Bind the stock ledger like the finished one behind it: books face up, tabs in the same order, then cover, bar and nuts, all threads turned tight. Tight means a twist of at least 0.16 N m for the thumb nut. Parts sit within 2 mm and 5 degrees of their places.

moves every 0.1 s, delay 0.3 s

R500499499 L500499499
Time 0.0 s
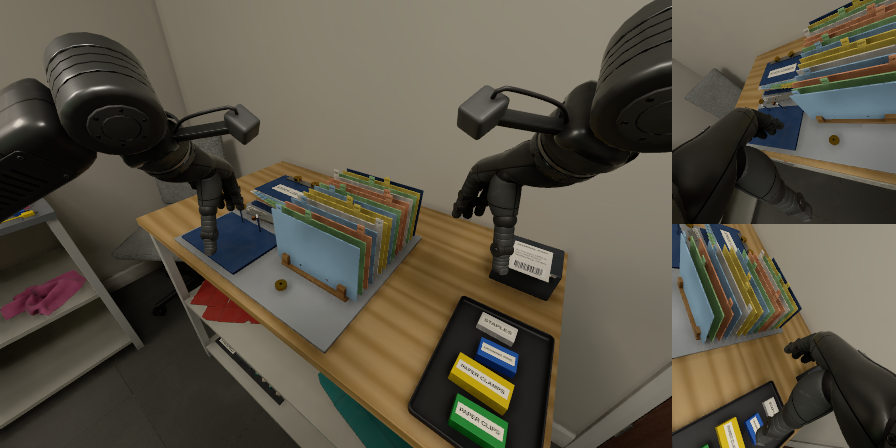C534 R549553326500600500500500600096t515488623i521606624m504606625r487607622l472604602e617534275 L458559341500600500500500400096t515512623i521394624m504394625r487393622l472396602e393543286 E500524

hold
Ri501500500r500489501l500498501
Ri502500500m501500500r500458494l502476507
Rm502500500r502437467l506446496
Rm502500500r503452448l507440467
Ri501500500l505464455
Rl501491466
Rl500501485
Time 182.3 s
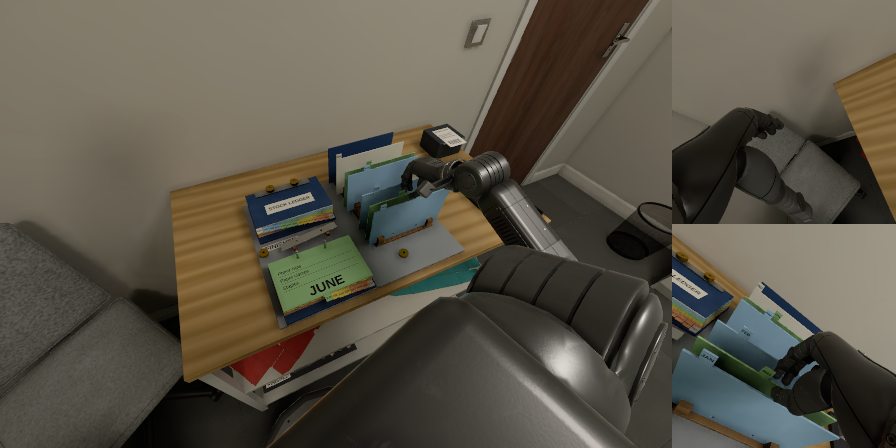C550 R551625384490597522461476589007t515536625i524558626m506558626r490540566l478539559e601608287 L385557312500600500562500421096t515512623i521394624m504394625r487393622l472396602e378554233 E462550

Rt499494501
Rt499492502
Rt499491502
Rt499490502
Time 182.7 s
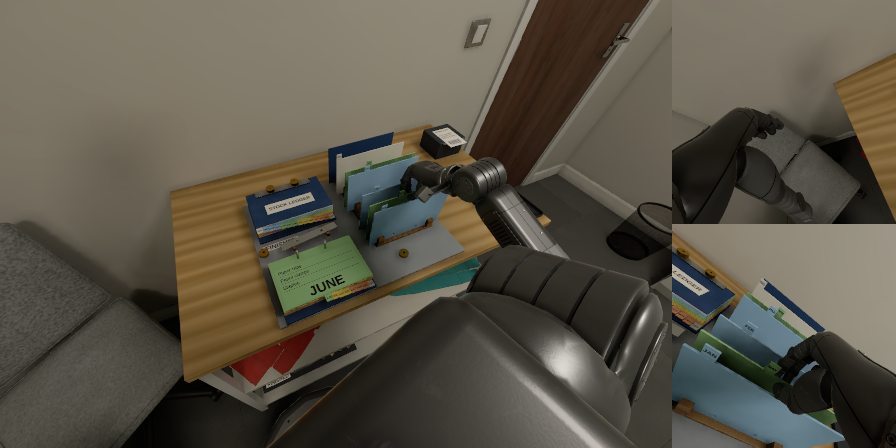C550 R551627384490597522461475589002t515541623i524558626m506558626r490540566l478539559e601608286 L385557312500600500562500421096t515512623i521394624m504394625r487393622l472396602e378554233 E462550

Rt500500502i500494500m500494500
hold
Rt500498501i500494500m500496500
Rt501504498i499497498m500497497
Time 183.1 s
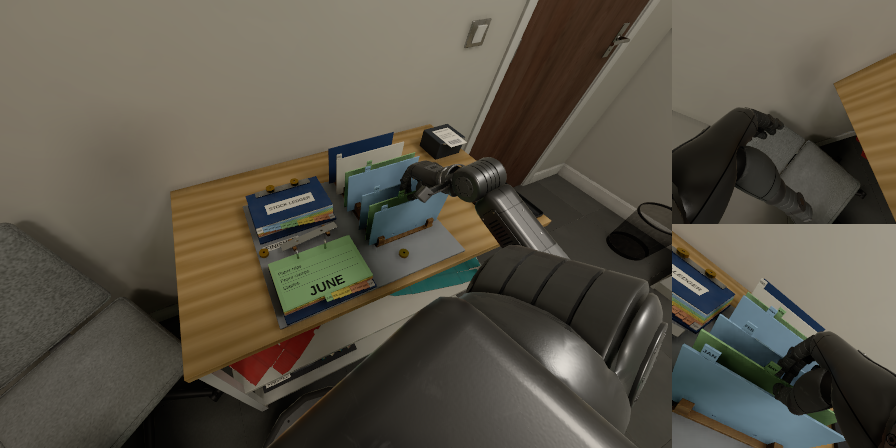C550 R551627384490597522461476589003t515540623i524558626m506558626r490540566l478539559e601608286 L385557312500600500562500421096t515512623i521394624m504394625r487393622l472396602e378554233 E462550

R500502499t501511495i498494497m499493496r500500497l501500498
Rt502518492i497491495m499490494
Ri498490496r500500497l501500497
R499501500t502517493m499489495r500500497
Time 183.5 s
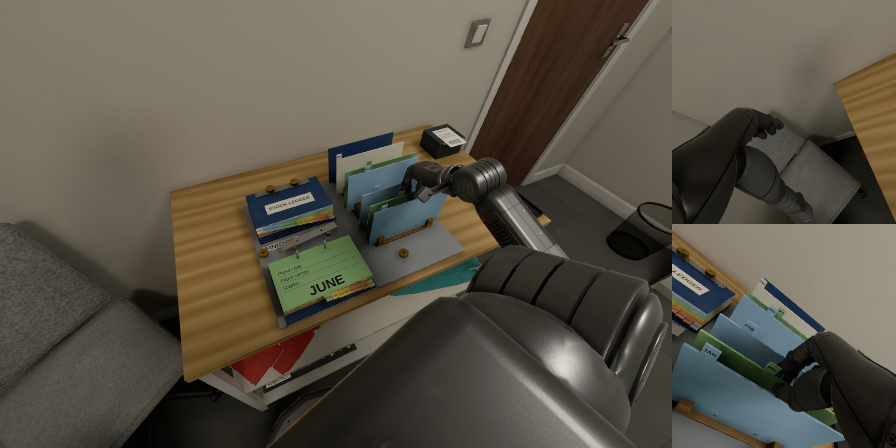C550 R551627384490597522461476589000t515541624i524555626m506555626r490540565l479539559e601608286 L385557312500600500562500421096t515512623i521394624m504394625r487393622l472396602e378554233 E462550

R499495501l501500498
R499485501r500500497l500500498
R499473501
R499466500r500501497l500500498
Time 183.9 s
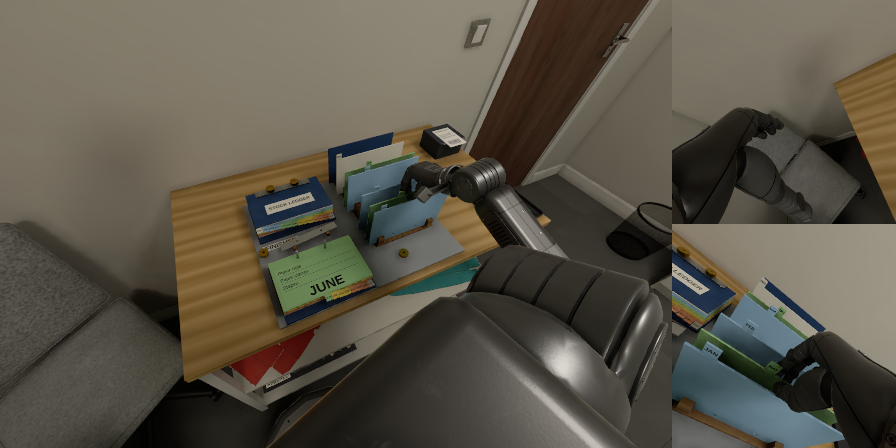C550 R550628384490597522461476589000t515542623i524555626m506555626r490540562l479539556e601608286 L385557312500600500562500421096t515512623i521394624m504394625r487393622l472396602e378554233 E462550

R499458499
R500450499r500501498l500501498
R499443499
R499440499r500501498
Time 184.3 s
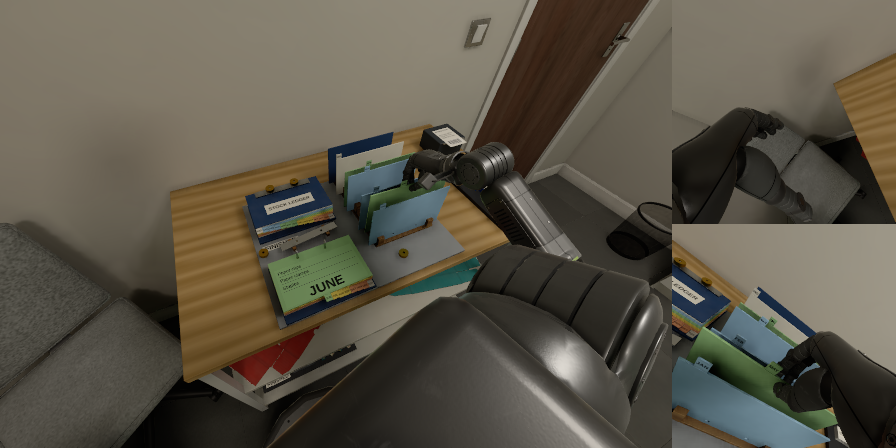C551 R550616384490597522462476589000t515542624i524555625m505554626r490541558l479539553e603605291 L385557312500600500562500421096t515512623i521394624m504394625r487393622l472396602e378554233 E462550

R499442500501499500500
R499447501503499501500r500501499l500501499
R498459505507498503500
R497475511512496506500
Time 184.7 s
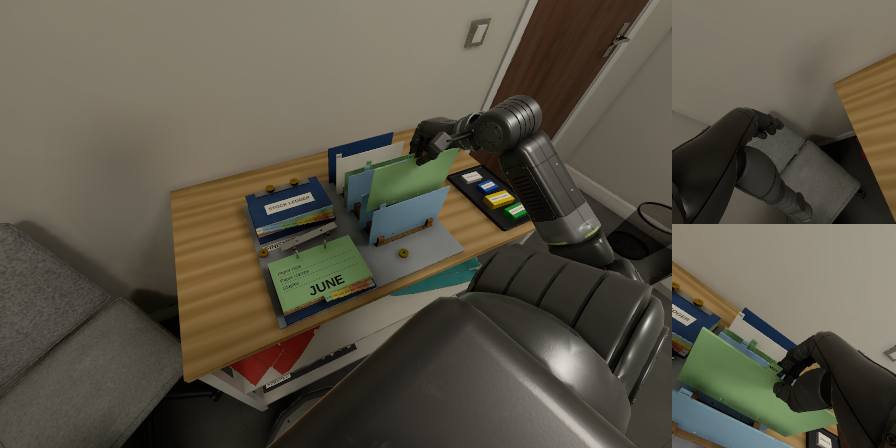C551 R550593384490597523461475589000t515542624i524554625m505554626r490542557l478540552e605596301 L385557312500600500562500421096t515512623i521394624m504394625r487393622l472396602e378554233 E462550

R496489514516495508500
R495495515518495509500
R494495514519496509500
R491495513519496509500
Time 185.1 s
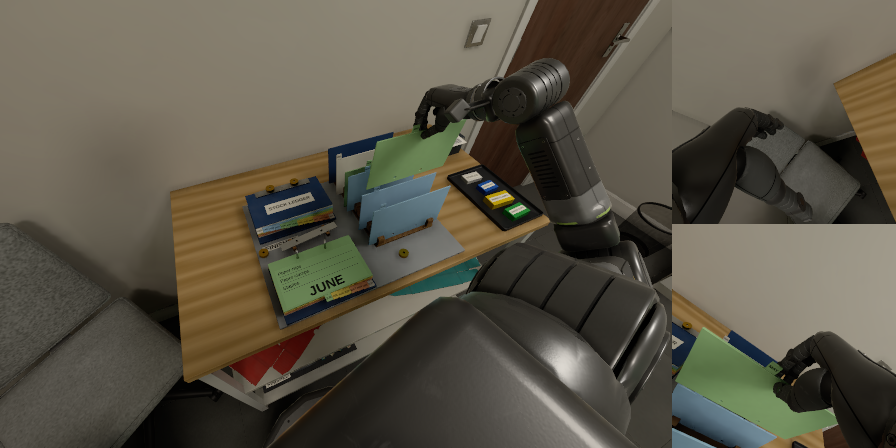C551 R549582389482592535459461582000t515542624i524555625m505554626r490542556l478541551e604597304 L385557312500600500562500421096t515512623i521394624m504394625r487393622l472396602e378554233 E462550

R488496511519497510500
R486497509518498510500
R484497507518499511500
R481498506518499511500
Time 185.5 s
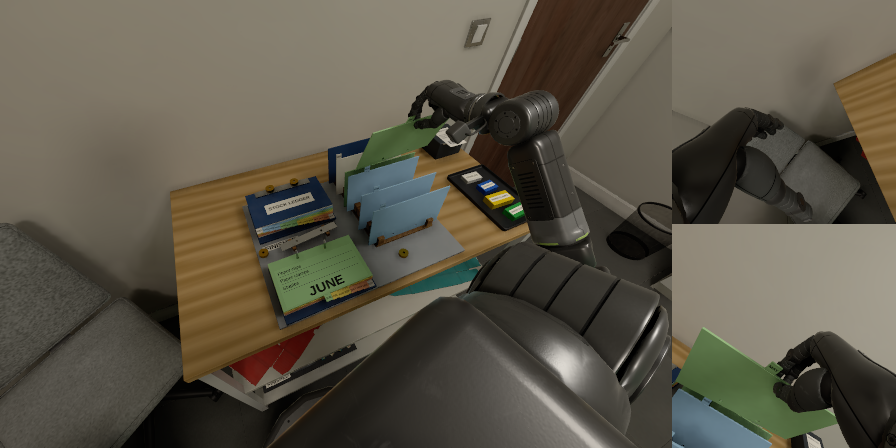C551 R546580395471579553461439569000t515542624i524554625m505554626r490542556l478541551e600604300 L385557312500600500562500421096t515512623i521394624m504394625r487393622l472396602e378554233 E462550

R477499503519499511500
R473501499519500510500
R469503494519501510500
R464505490518502511500
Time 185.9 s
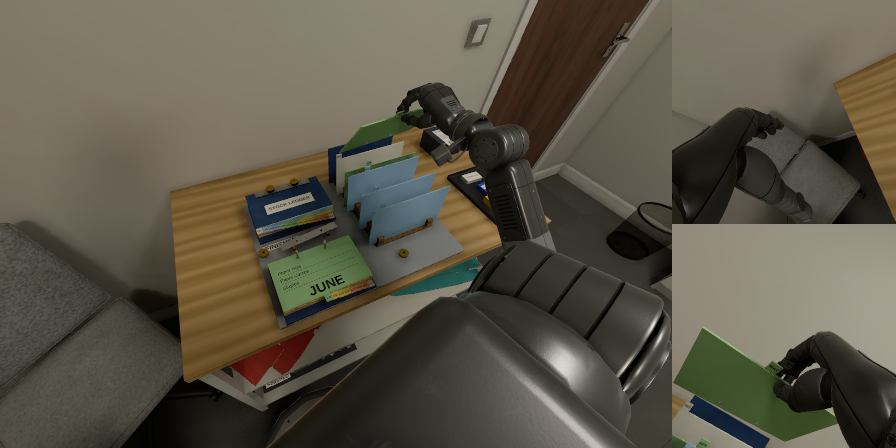C551 R540579398460559569470420551000t515542624i524555625m505554626r490542556l478541551e591614295 L385557312500600500562500421096t515512623i521394624m504394625r487393622l472396602e378554233 E462550

R460507483518502511500
R455511476517503510500
R455515469516503508500
R456518464514503507500i497489496r499501499
